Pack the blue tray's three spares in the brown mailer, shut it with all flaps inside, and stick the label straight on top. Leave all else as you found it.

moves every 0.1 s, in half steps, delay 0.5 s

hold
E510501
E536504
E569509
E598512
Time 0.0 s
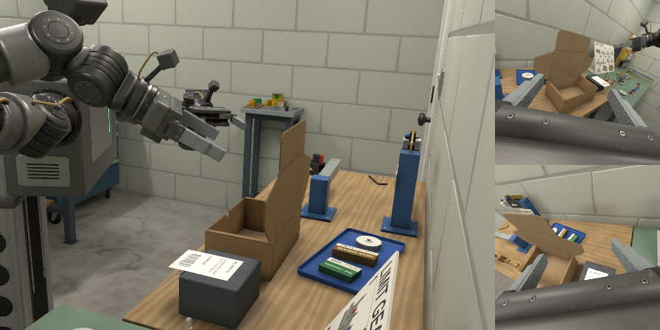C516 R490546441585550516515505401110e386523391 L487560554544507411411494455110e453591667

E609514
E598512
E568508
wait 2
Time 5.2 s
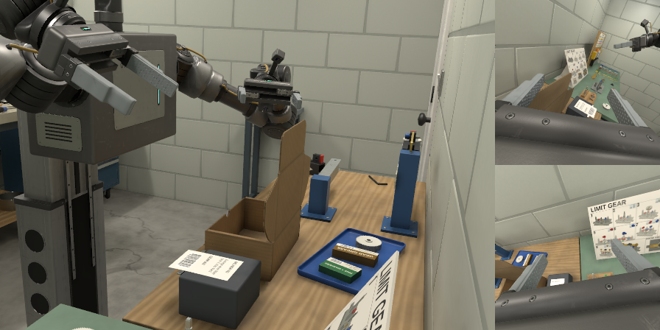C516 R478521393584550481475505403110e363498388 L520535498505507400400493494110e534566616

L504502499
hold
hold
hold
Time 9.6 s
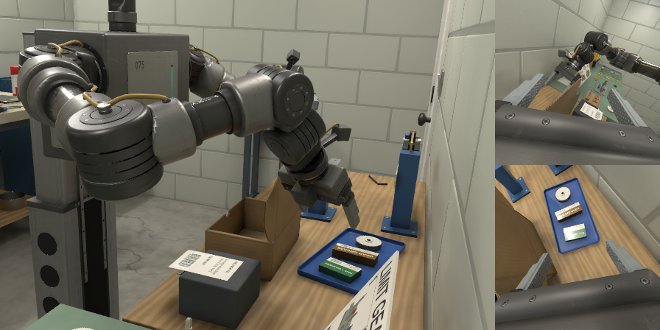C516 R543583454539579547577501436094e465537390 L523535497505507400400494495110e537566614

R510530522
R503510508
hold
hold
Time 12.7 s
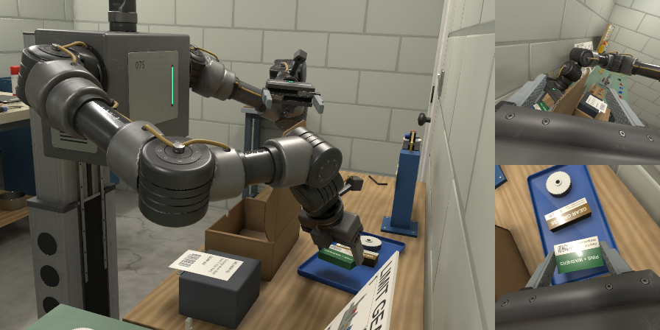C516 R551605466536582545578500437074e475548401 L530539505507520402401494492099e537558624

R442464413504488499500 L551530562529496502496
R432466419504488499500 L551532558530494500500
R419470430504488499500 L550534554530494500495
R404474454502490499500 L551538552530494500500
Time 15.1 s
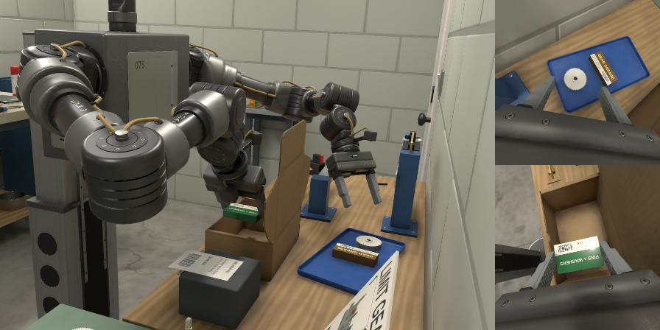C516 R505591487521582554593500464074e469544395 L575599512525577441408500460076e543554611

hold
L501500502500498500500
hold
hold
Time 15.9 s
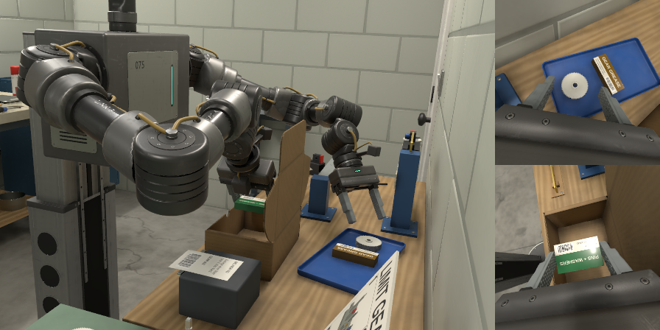C516 R508591496520582554594500465074e477545402 L576604508527577442410500457076e543557608

R499586498e475558501 L505536490
R499578498 L505534492
R498566501 L504530492
R498550501 L504528492
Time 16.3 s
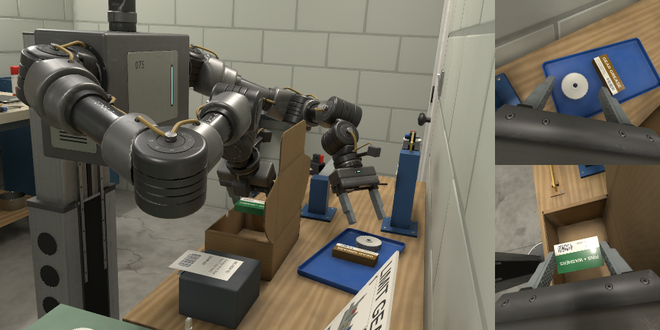C516 R508596496520582554594500465074e475549402 L576606507527577442410500457076e542558607

R498534501 L502526493
R501516497 L503516497
hold
R500500500
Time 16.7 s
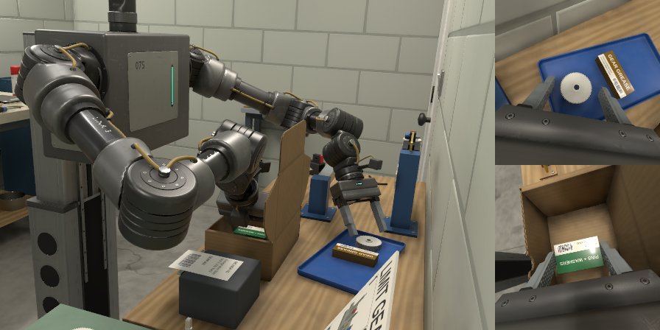C516 R508612495520582554594500465074e471560402 L577613505527577442410500457076e541562605

R498500501498500501508 L498498501500500500477
L500500500
hold
R501500502
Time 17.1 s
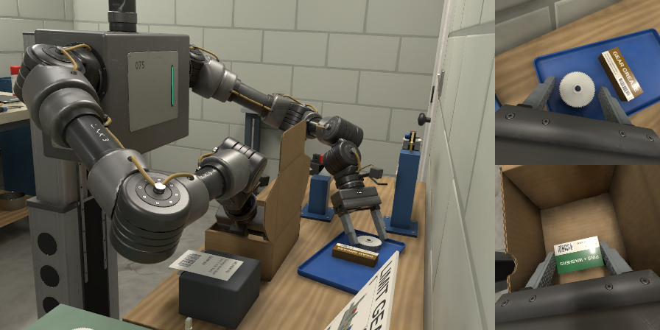C516 R508616495520582554594500465074e469563402 L578616504527577442409500458076e541564604

hold
hold
hold
hold
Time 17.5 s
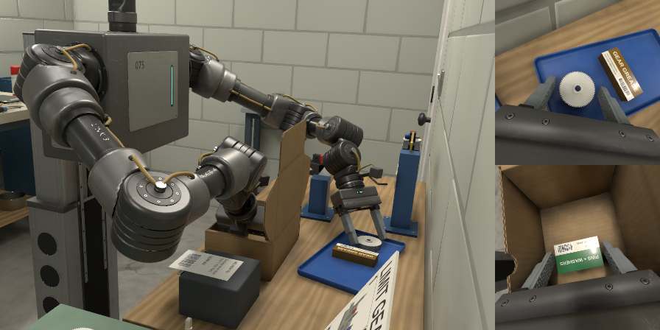C516 R508616495520582553594500465082e469563403 L578616504527577442409500458059e541564604

R500468500 L498470501
R500436500 L497442503500502500500
R499408498 L490416514502504499500
R495404493 L481414528504508500500
R485406476502500499500 L475410537505510502500
R475410454502502499503 L471410543505512502500
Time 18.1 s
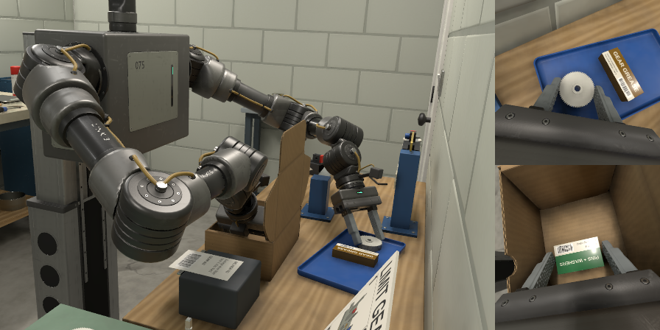C516 R508616495520582553594500465082e470562403 L578616504527577442409500458056e541563604

R462420433502502499500 L468410546507512502500
R456426420502502499500 L466408547507514502500e510414539
R454430415504502499500 L462412548508516504500e507402542
R454430415504502499503 L459416549508516504500e500394547
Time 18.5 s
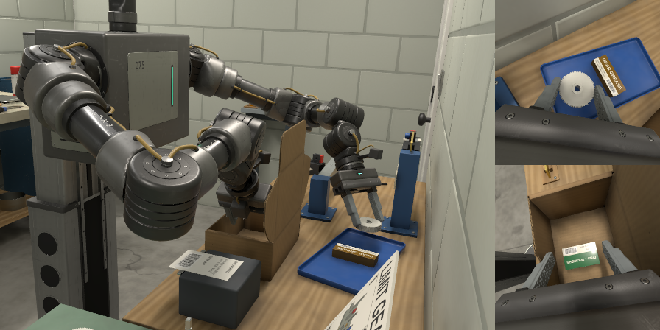C516 R508599494520582553594500465082e474549400 L575601508525578442408501461056e544553608

R454430417504502500500 L450420550505518502500e493404550
R460428415503502501504 L441424549505520502500e487414552
R478430412502504499500 L428434548503524503500e479426553
R504434411502504499505 L419444547503526503500e476438549
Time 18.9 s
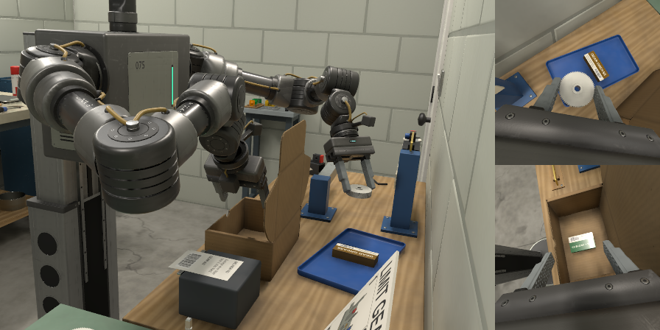C516 R500583481522581554593500463085e461537387 L569583517520580443405501469056e546538615

R542446418500504500500 L412456543503528501500e476456549
R578458433499504503504e514462503 L405466537501530502500
R604478451e545456513 L398480531501530502500
R617490463496504501504e563458521 L395490522499530503500
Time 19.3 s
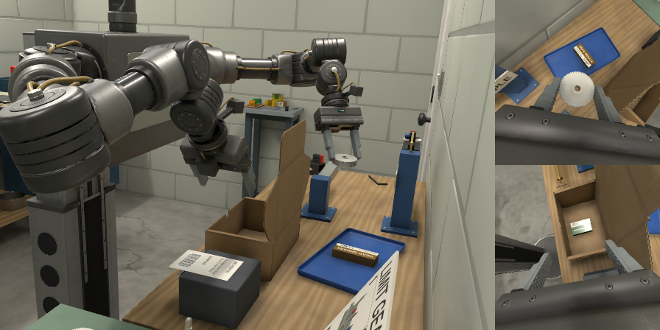C516 R492569464523580555592500462092e440527376 L559568526512582444402501480056e543521625

R621500475496504500500e575462530 L396502500498530501500
R619508482496506500503e583468540 L402514477496526501500
R618520495494506502500e591486543 L416528450497520503500
R612534510e593498551 L436536432497514503500
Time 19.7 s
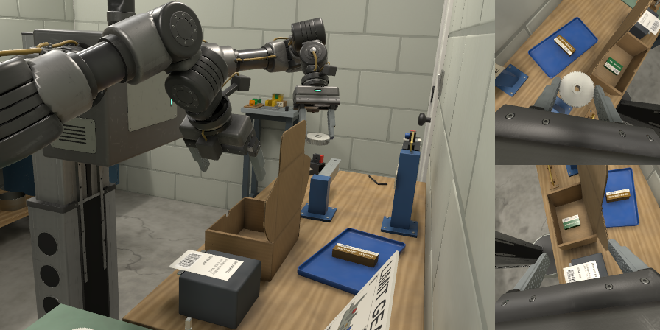C516 R501559449524580555591501459101e439520376 L541560534501583444400501498056e539515633

R604552532494504502500 L454544417496510501500
R591566550494504500500 L466548413494506502500
R572574567494504500500 L473548410494502502500
R557580575494504500500 L475548409
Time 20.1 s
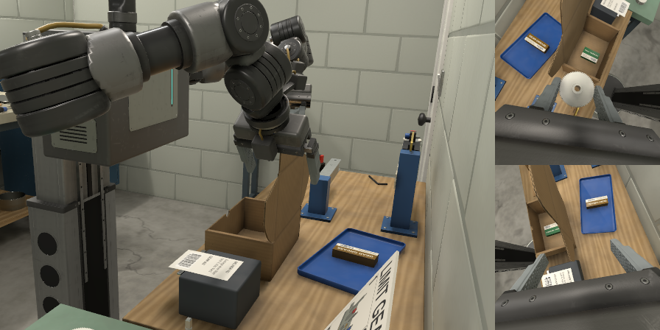C516 R524559445525581553590501457108e454514383 L522561533491582444401501516056e541515630

R550580578 L479546408496500500500
R548582578496504501500 L479548408496500500500
R546582579496504501500 L481548409494500500500e502546412
R547582581494504502500 L479550410
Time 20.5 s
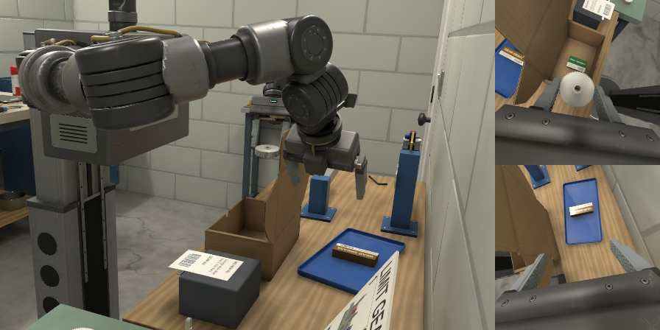C516 R543569451525583550589501455108e471518393 L513570517486581442403499522056e548522610

R547580581494502500500 L480548411496500500500
R545576577496502500500 L482544415496500500500
R537566565496502501500 L486538428496498500500
R529550549 L488528445
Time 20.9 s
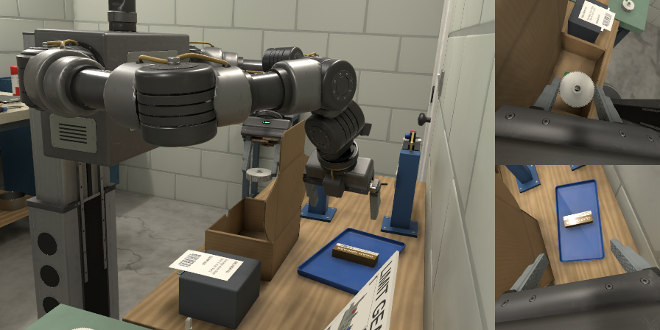C516 R553584466524584548588501453108e483526405 L509579499486579441403499523056e550531590

R516528531 L493516469
L496506489498500501500
hold
hold
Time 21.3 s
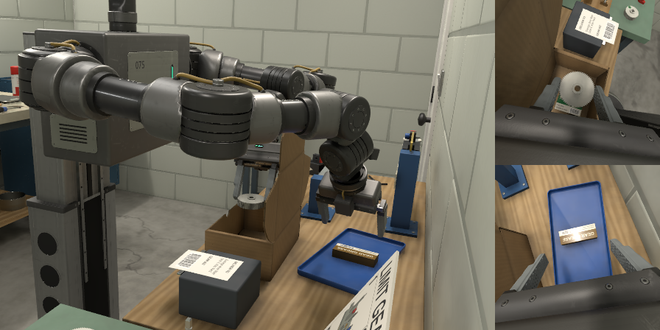C516 R562599481524586545588501452108e493533420 L505588482485578439403500523056e548540574

hold
R501514504 L502528499
R502528506 L500556500
R503538508 L500580500
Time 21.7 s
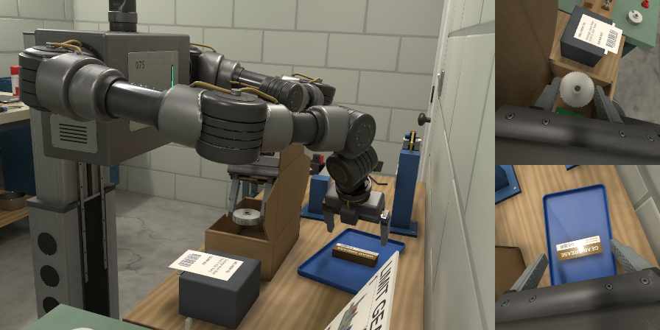C516 R564604486524587544587501451108e495535425 L504591476486577437403500522056e547542571

R505536507 L500582500
R505534507 L500578500
R505532507 L500564500
R503530508 L501548502
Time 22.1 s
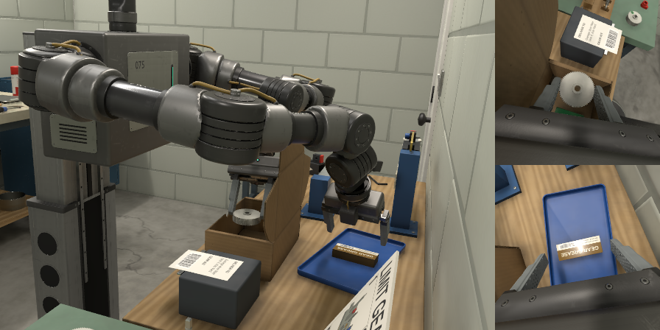C516 R564605486524587544587500451108e496536426 L504595476486577438403500522056e546547572

R502524506 L499534503
R501514502 L500518500
R500506500 L500506500
hold
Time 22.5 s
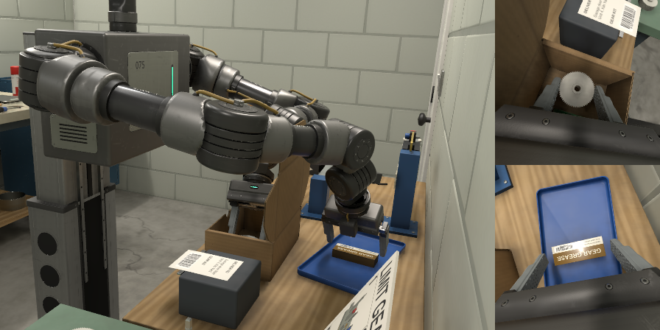C516 R565612488524587544587501451108e496540428 L504610476485577437403500523056e543559575

R500500500499500498483 L498500501500500500510
hold
hold
R500500500
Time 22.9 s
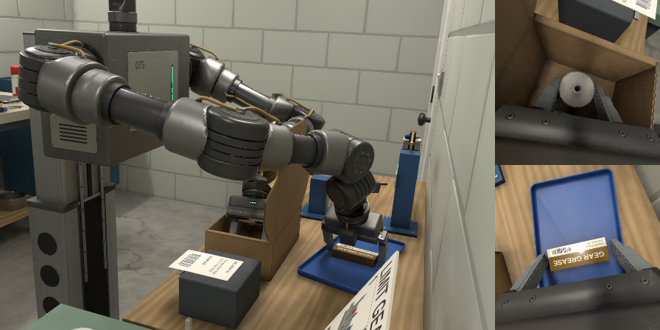C516 R566617489524587544587501451108e496542430 L504616476486577437403500522056e541563576

hold
hold
R498470501 L500468500
R496438495 L500436500
